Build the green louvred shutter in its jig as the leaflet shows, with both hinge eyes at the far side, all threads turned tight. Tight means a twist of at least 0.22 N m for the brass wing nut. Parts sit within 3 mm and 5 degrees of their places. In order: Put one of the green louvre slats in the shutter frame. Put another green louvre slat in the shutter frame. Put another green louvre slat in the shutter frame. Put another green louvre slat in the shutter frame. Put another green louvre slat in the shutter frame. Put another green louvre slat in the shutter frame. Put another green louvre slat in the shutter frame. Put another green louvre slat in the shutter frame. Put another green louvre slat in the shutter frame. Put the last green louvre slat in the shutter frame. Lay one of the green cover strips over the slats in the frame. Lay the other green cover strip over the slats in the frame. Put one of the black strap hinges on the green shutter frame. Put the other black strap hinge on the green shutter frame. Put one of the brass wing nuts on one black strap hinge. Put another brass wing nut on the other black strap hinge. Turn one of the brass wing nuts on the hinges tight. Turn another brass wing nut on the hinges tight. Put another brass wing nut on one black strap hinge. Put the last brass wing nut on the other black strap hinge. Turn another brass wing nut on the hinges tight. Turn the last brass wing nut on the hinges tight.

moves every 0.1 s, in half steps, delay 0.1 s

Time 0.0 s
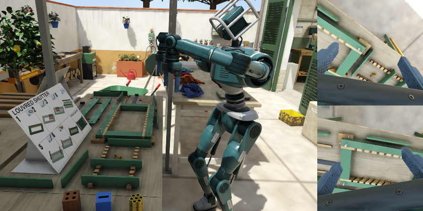C520 R505569598501600500539500408110e513525672 L514570518500600500539500408110e577531480

hold
R500504500 L500504500
R500518500e500518500 L500518500e500518500
R500534500e500536500 L500534500e500536500
R500546500e500544500 L500546500e500544500
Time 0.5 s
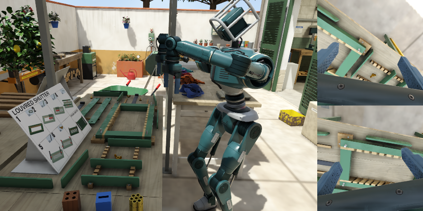C520 R506572598501600500539500408110e513527672 L514573518500600500539500408110e577533480

R500552500e499546502 L500552500e501546498
R500548500e499544502 L500548500e501544498
R500540500e500540500 L500542500e500540500
R500538500e500538500 L500536500e500538500
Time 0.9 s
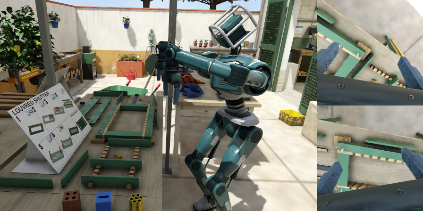C520 R505582598501600500539500408110e513537672 L514582518500600500539500408110e577543479

R500536500e500538500 L500536500e500538500
R500528500e501534498 L500528500e499534502
R500514500e501522498 L500514500e499520502
R500502500
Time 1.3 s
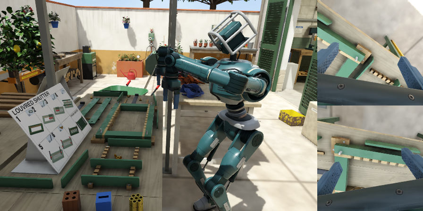C520 R505590598501600500539500408110e513545672 L514590518500600500539500408110e577551480

hold
hold
hold
R491502511500490500460 L511502490500498500500
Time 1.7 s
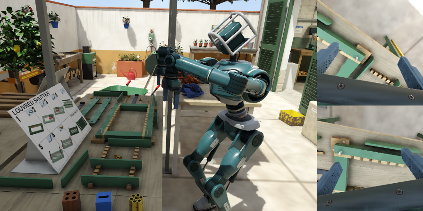C520 R505590598501600500539500408110e513546672 L514590518500600500539500408110e577552480

R477502525500478500460 L526500478500496500500
R455504545500460500460 L547500459500494500500
R439506563500444500460 L568502441500490500500
R426510576500432500460 L581502428500488500500
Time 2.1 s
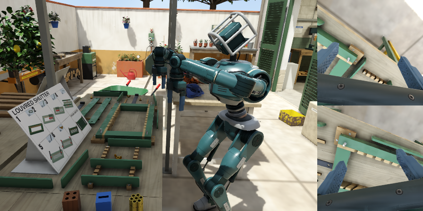C520 R500590604501600500555500416092e514549676 L520590512500600500542500409110e583553475

R419512583502424501460 L589502424501486498500
R416518587501422503460e519520538 L592504423501486498500
R416524587501424503461e517518532 L593506421501486498500
R418530585502424501500e513522525 L593508421501486498500
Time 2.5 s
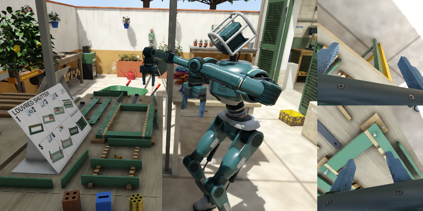C520 R480594624501600500593499464052e518555686 L541591493500600500552501415110e604557464

R421538583502426501500e508520517 L590510422499488497500
R426552576502432501500e504520509 L581514428498488499500
R434566567502438501500e501522506 L570516438500490500500
R448570552501452503500 L550516456501492498500
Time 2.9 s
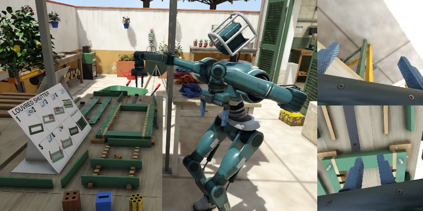C520 R464604642501600500599499517026e520559690 L560594477499600500560501420110e627562461

R465566537501468503500 L529512476
R478548519501482503500 L513506491498498499500
R491526506500492500500 L502502497
R497512501500496500500
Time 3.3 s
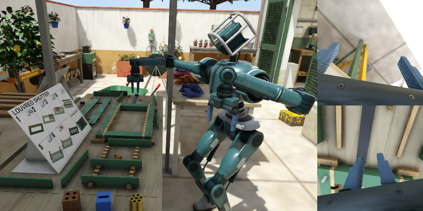C520 R457616649500600500593500537026e520564690 L565596472500600500562500422110e636564461

hold
hold
hold
B503500497
B511500490
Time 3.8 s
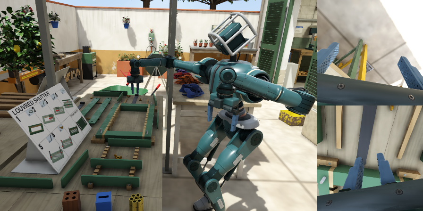C520 R457617649500600500592500538026e520565690 L565596471500600500562500422110e636564461

B524500479
B536499469
B546499460
B554498453
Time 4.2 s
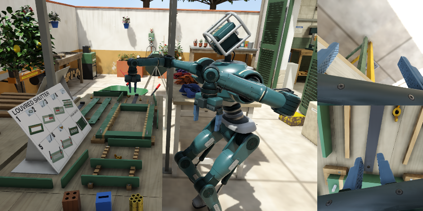C520 R450616656500600500595500531026e517565692 L545596471500600500556500417110e619564457

B559498448
B562498445
B562497445
B560497447
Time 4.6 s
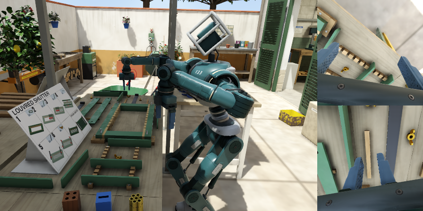C520 R437617673500600500599500516026e509565698 L500596476500600500542500409110e573564449

B555498451
B548499457
B539499465
B528499475
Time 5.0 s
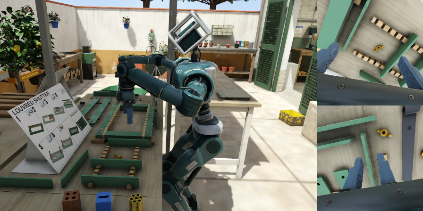C520 R428617689500600500600500503026e502565705 L465596485500600500530500405110e528564449

B516500486
hold
hold
hold
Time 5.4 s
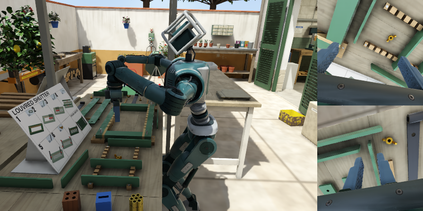C520 R426617695500600499600500498026e500565708 L453596489500600500525500403110e513564451

hold
hold
hold
hold
hold
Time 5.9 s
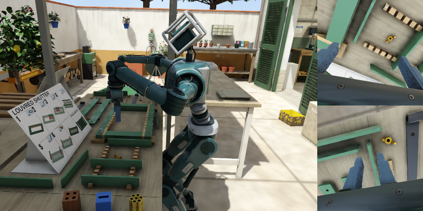C520 R426617695500600500600500498026e500565708 L453596489500600500525500403110e514564451

R500508496500500500492
R499518490
R499532483
R498544477
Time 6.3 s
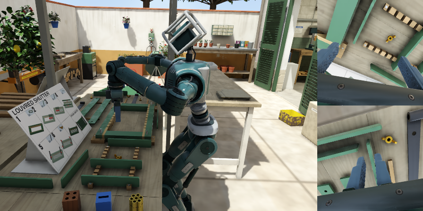C520 R426619693500600500600500498018e500565707 L453596489500600500525500403110e514564451

R498548480
R500544486
R500532493
R501520498
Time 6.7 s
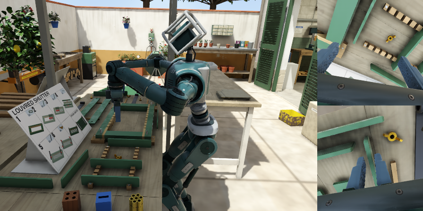C520 R426629689500600500600500498018e499568707 L453596489500600500525500403110e514564451

R500510500
hold
hold
R500500500500500500482
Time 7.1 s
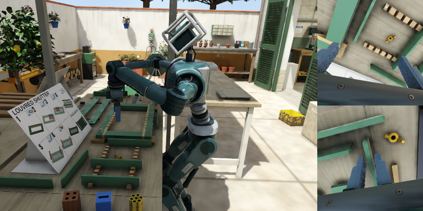C520 R426631689500600500600500497018e498569707 L453596489500600500525500403110e514564451

hold
hold
hold
hold
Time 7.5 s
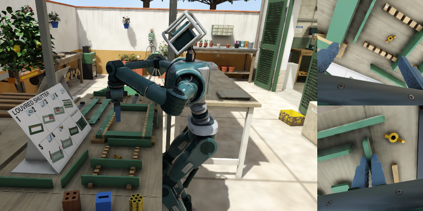C520 R426631689500600500600500497007e498569707 L453596489500600500525500403110e514564451

hold
R500492500
R500480500
R500456500
R501436498
R502414489497494501500e497470498
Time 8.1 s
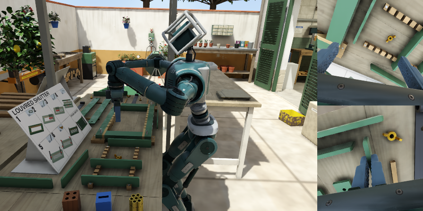C520 R426628689500600500600500498007e499568707 L453596489500600500525500403110e514564451

R503404476494484498500e496466495
R508412453487468499500e494474494
R515430431479454499500e494484494
R519452410473442502500e498492496
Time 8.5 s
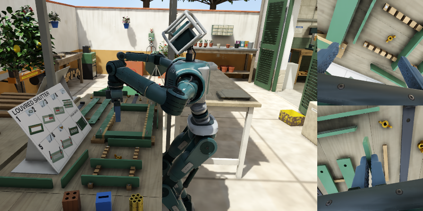C520 R427607684501600494599500511007e498562706 L453596489500600500525500403110e514564451

R522470398468434506500
R522486395467430510500
R522496395465432514500
R523506394465434518500
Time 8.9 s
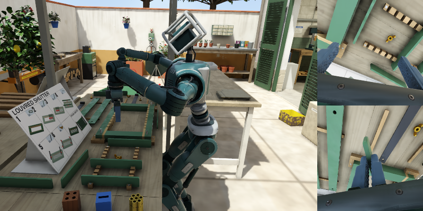C520 R431599663504596474582512556007e497562705 L453596489500600500525500403110e514565451

R524514395464434522500e492522497
R524524395464436527500e494526498
R523536396463440529500e493530496
R520554409466448528500
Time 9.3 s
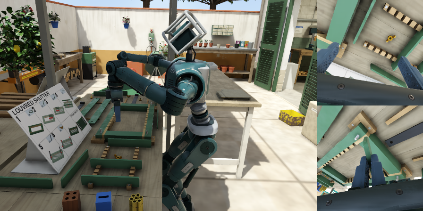C520 R436601642507589455547537580007e495567705 L453595489500600500525500403110e514564451

R518566424472458525500
R513566446480470520500
R506556468487484513500
R502532485494494506500
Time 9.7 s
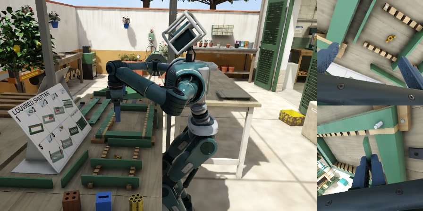C520 R440614623510577437505562578007e494575704 L453596489500600500525500403110e514565451

hold
R500502500500500500500
hold
hold
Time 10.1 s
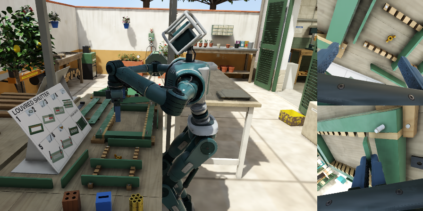C520 R440618621510576436501565576007e494578703 L453596489500600500525500403110e514564451

R501502498
R502506497
R503512492
R501518487498498499500
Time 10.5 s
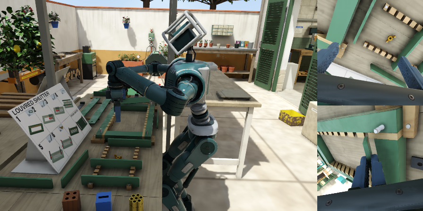C520 R441619620510576436501565576007e494578703 L453596489500600500525500403110e514565451

R498520485
R496520483499502502500
R497516486500504504500
R499512490501506506500
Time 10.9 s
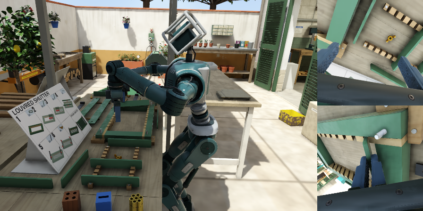C520 R440624616509575435501565576007e492580702 L453596489500600500525500403110e514564451

R499512490502508508500
R500514488501508510500e505498503
R501518484502506508500e500496500
R503522481504502505500
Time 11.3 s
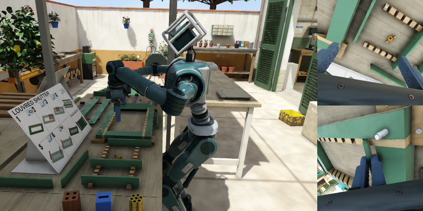C520 R441626614501576435501565576007e493580702 L453595489500600500525500403110e514564451

R502528478
R502524482
R502508494
hold
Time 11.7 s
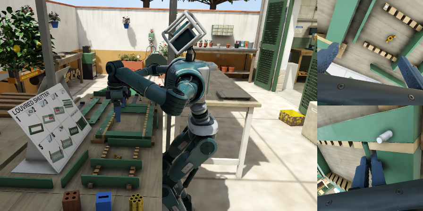C520 R441631610500577436501564577007e491581701 L453596489500600500525500403110e514564451

hold
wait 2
R502502501502500501510
R502502501502500501506
R501504503501500498500
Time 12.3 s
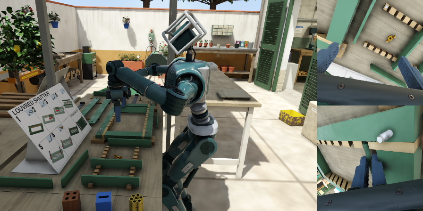C520 R441630610499577436501564577012e491581701 L453596489500600500525500403110e514564451

hold
hold
R501504506507500500500
R500504507512500500500
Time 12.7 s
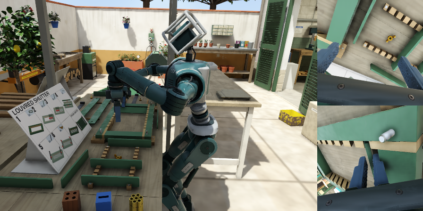C520 R441630610500577436501564577012e491581701 L453596489500600500525500403110e514564451

R500500507516500501500
R499496509519500500500
R499488513517500499500
R499478516513500499500
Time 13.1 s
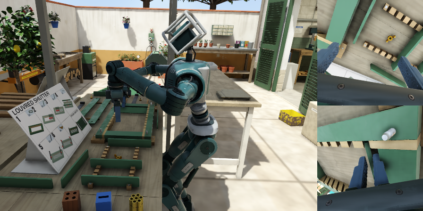C520 R441630611500584445501555584013e488579699 L453596489500600500525500403110e514564451

R498468522507506497500
R495462530504512493500
R489464543505528484500
R484472551508544477513e515474514
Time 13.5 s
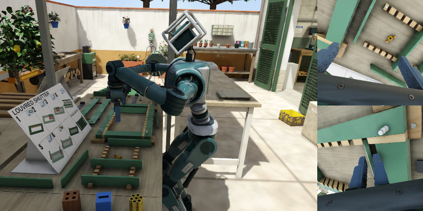C520 R441624616500587451506549587013e489575700 L453596489500600500525500403110e514564451

R479482560511556471500
R477492566513564468500
R476498568511570467500
R476500568512570470500
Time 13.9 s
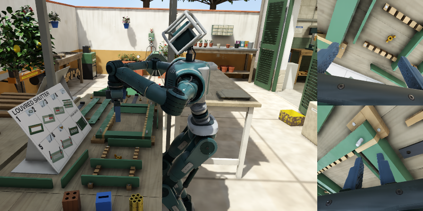C520 R437620627500590457543539581026e492571703 L453596489500600500525500403110e514564451

R477498570513572473500e508484505
R476498568514572474500e507484504
R476500568513572475500e502488501
R476500568512572477500e500492500
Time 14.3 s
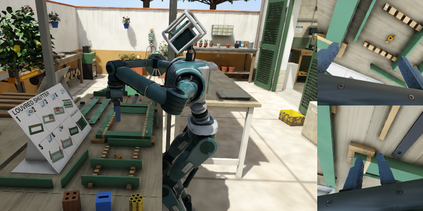C520 R431619644500594467590515541026e494568704 L453595489500600500525500403110e514564451

R477500570514574478500e500490500
R478500569515574481500e500488500 Le499504502
R476498568512574484500e497488498
R476498568512574484500 Le497506501
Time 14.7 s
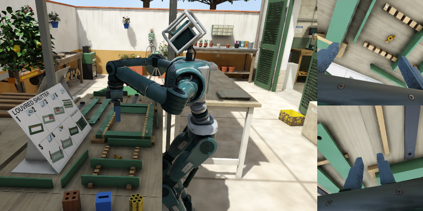C520 R426619659500597476599497486026e494566704 L453596489500600500525500403110e514564451

R478500569513574487500
R478502569515576488500e496490495
R476498568514576490500
R476500568513576491500
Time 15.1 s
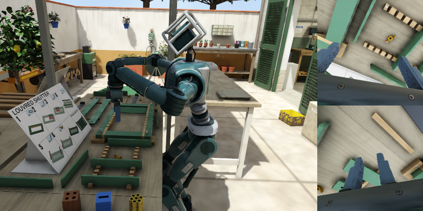C520 R422619672500599484580490440026e493564703 L453596489500600500525500403110e514564451

R476500568513574494500
R477500566514572497500
R482500555511560498500
R486500541507544500500e491494492
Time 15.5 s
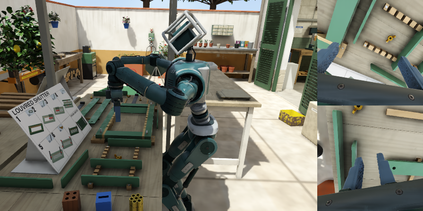C520 R416619689500600495526495404026e490564701 L453596489500600500525500403110e514564451

R491500522504526500500e494492494
R496498510504512500500
hold
R500502500500500500500
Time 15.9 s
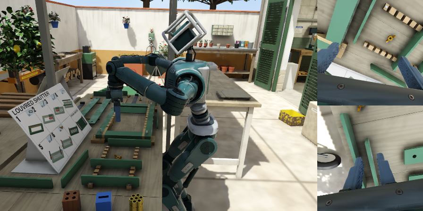C520 R414619695500600499503499400026e489562700 L453596489500600500525500403110e514564451

hold
hold
R497508501500500500492
R493518500
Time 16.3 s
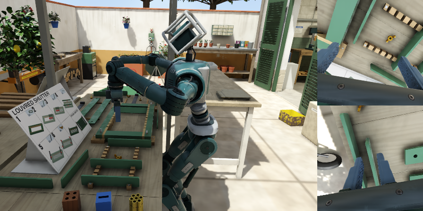C520 R414619695500600499503499400026e489563700 L453596489500600500525500403110e514564451

R487530501
R485538502499502502500
R489540502
R493534503
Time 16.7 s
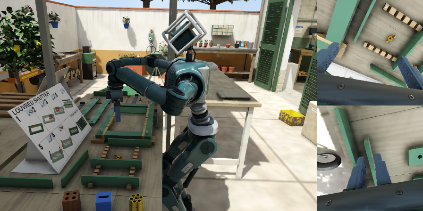C520 R412626696500600499502499400018e486565698 L453596489500600500525500403110e514564451

R497522501
R498512499
hold
hold
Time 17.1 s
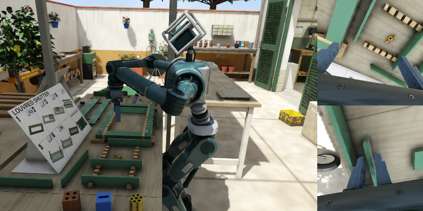C520 R411631696500600499502499400018e485568697 L453596489500600500525500403110e514564451

R500500500500500500482
hold
hold
hold
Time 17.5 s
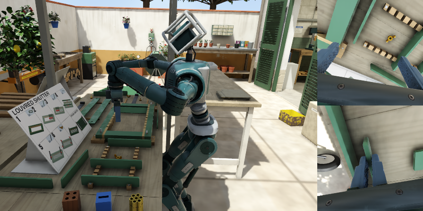C520 R411631696500600499502499400008e485568697 L453596489500600500525500403110e514564451

hold
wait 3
R500492500
R500480500
R499458497500498500500
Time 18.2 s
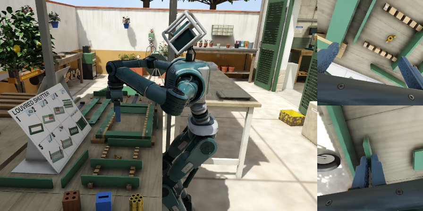C520 R411630696500600499502499400007e485568697 L453596489500600500525500403110e514564451

R503440492498492499500
R508430479496478500500e505468503
R514430464491462499500
R519442448488444500500
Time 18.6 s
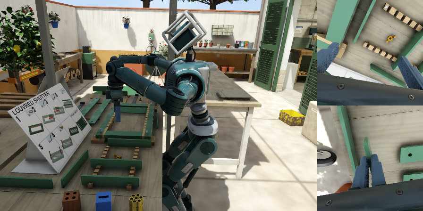C520 R412617693500600497514497401007e486563698 L453596489500600500525500403110e514564451

R522460436485432502500
R525474431483428504500
R526482429481426507500
R526486429480426509500e509500508
